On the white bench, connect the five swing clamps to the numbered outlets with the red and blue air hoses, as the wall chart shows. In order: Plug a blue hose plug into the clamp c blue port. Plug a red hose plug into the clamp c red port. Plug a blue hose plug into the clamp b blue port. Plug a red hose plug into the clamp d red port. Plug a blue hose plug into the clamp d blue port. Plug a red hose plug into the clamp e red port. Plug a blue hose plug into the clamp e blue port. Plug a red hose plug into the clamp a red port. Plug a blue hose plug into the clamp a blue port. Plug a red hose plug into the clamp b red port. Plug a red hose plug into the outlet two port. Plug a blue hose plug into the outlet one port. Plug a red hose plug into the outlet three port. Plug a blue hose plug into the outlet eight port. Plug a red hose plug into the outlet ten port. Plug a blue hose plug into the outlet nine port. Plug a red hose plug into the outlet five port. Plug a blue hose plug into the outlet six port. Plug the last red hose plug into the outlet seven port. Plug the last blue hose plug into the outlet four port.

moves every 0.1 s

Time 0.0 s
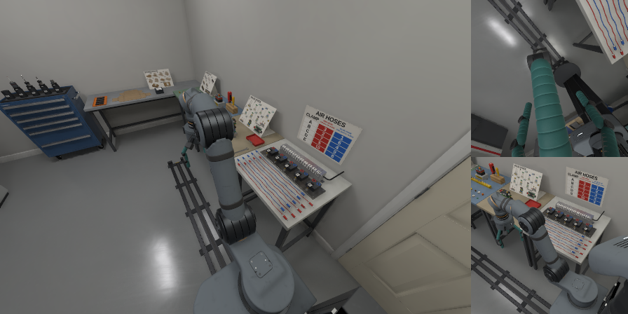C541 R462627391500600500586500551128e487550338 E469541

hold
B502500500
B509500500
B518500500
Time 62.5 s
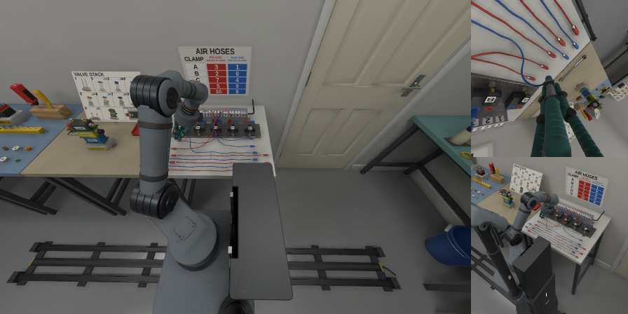C552 R430642398453588508486502401015e451552340 E411552

R561482509517482481500
R561485509517482481500
R562488509518482480500
R562491509518482480500
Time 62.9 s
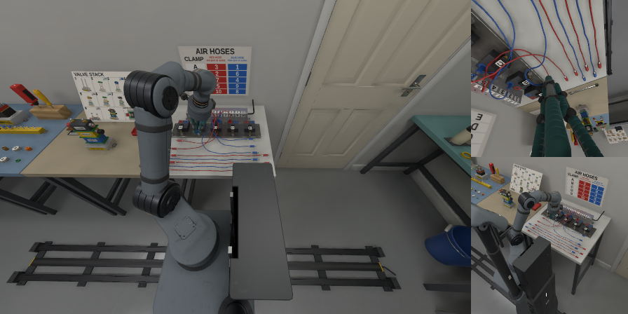C552 R456635402475594523517528405015e454547332 E411552

R562492510518482481500
R563493513518482481500
R562494518518482481500
R556494526518483481500
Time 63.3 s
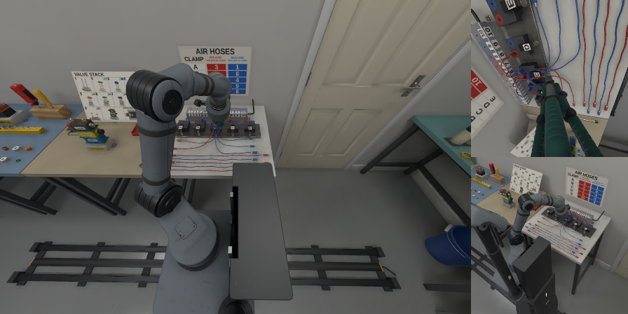C552 R483632408492590544551542425015e460545328 E411552

R550495536519483481500
R538496547519483480500
R526499556519483481500
R515511558515487485500
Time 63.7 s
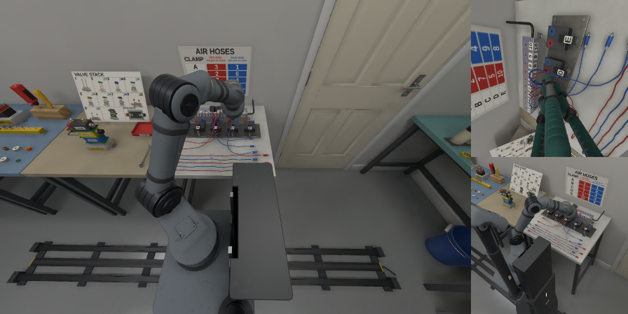C552 R500630427501576565579539453015e467551335 E411552

R508524553511491490500e511538529
R502533537
R500535520
R498529508502500500500
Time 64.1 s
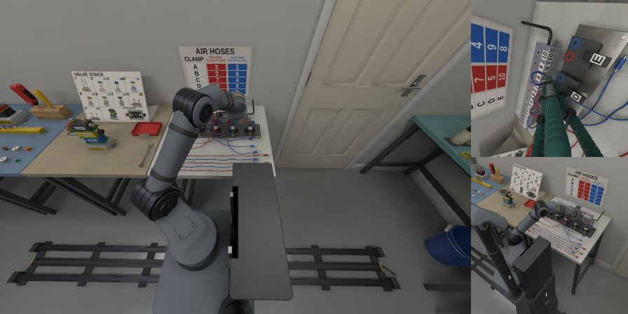C552 R503643443502570571586535463015e472565346 E411552

R498522503
R497512501
hold
hold
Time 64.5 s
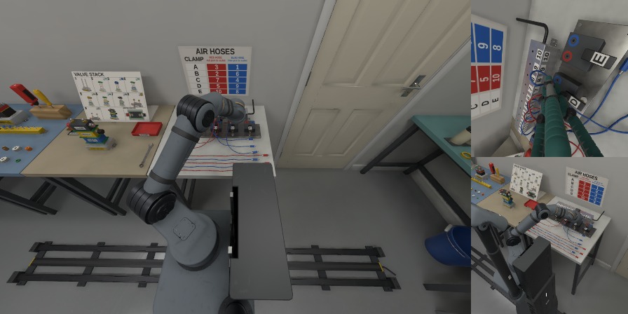C552 R503649443502569572586536464015e472570347 E411552

hold
R499503500
R499505500
R500506501
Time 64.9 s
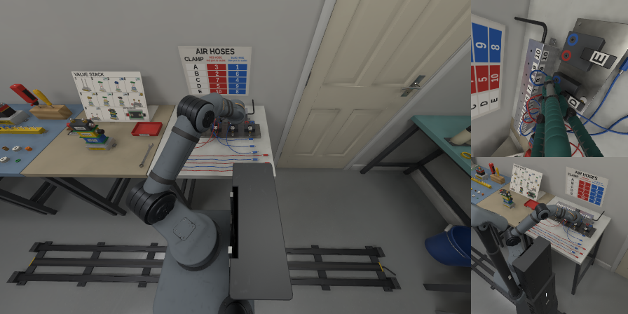C552 R503650443502569572586536464015e472571347 E411552

R500506501
R500505500
R500505500
R500505500
